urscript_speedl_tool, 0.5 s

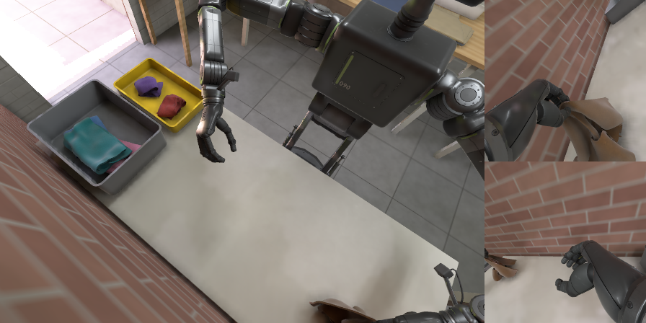R -3 591 302, 54 62 -57, -67 -10 -74, 35, tips 15 22 124, 21 72 125, 4 72 125, -13 73 122, -28 75 109. L 389 673 -131, -34 91 -25, 93 37 7, 0, tips 16 -45 122, 23 -58 126, 3 -55 124, -12 -51 122, -27 -52 109. Base. Camera 892, 6 90 42, 100 -7 0

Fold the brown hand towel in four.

speedl(in_tool([0.000, 0.000, 0.000, 0.00, 0.00, 0.00]), a=5) # right
rq_move(163) # right
set_thumb([0.000, 0.000, 0.000]) # right
set_index([0.000, 0.000, 0.000]) # right
set_middle([0.000, 0.000, 0.000]) # right
set_ring([0.000, 0.000, 0.000]) # right
set_little([0.000, 0.000, 0.000]) # right
speedl(in_tool([0.004, -0.051, -0.142, -0.02, 0.03, -0.26]), a=5) # left
rq_move(255) # left
set_thumb([0.000, 0.000, 0.000]) # left
set_index([0.000, 0.000, 0.000]) # left
set_middle([0.000, 0.000, 0.000]) # left
set_ring([0.000, 0.000, 0.000]) # left
set_little([0.000, 0.000, 0.000]) # left
set_base([0.000, 0.000, 0.000])
